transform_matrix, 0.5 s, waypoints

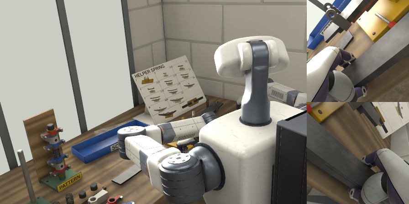R 643 -584 824, 9 -24 -97, 95 30 2, 21, tips 16 27 123, 22 66 125, 7 61 124, -10 43 56, -22 42 51. L 496 -103 822, -1 14 -99, -98 -20 -1, 22, tips 17 -27 123, 24 -68 125, 4 -60 124, -10 -43 56, -22 -42 51. Base. Camera -497 611 1598, 80 -46 -38, -53 -84 -9
right matrix: -0.285 0.954 0.093 0.643 0.924 0.299 -0.236 -0.584 -0.253 0.019 -0.967 0.824; gripper: 0.021; thumb: 0.016 0.027 0.123; index: 0.022 0.066 0.125; middle: 0.007 0.061 0.124; ring: -0.010 0.043 0.056; little: -0.022 0.042 0.051
left matrix: 0.203 -0.979 -0.014 0.496 -0.969 -0.203 0.139 -0.103 -0.139 -0.014 -0.990 0.822; gripper: 0.022; thumb: 0.017 -0.027 0.123; index: 0.024 -0.068 0.125; middle: 0.004 -0.060 0.124; ring: -0.010 -0.043 0.056; little: -0.022 -0.042 0.051
base: 0.000 0.000 0.000

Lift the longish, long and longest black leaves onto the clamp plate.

right matrix: -0.282 0.954 0.098 0.640 0.924 0.298 -0.241 -0.581 -0.259 0.023 -0.965 0.828; gripper: 0.006; thumb: 0.020 0.065 0.106; index: 0.020 0.044 0.117; middle: 0.005 0.044 0.116; little: -0.021 0.042 0.051
left matrix: 0.203 -0.979 0.001 0.493 -0.972 -0.201 0.125 -0.104 -0.122 -0.026 -0.992 0.829; gripper: 0.007; thumb: 0.020 -0.064 0.107; index: 0.021 -0.046 0.118; middle: 0.005 -0.043 0.115; little: -0.021 -0.042 0.051
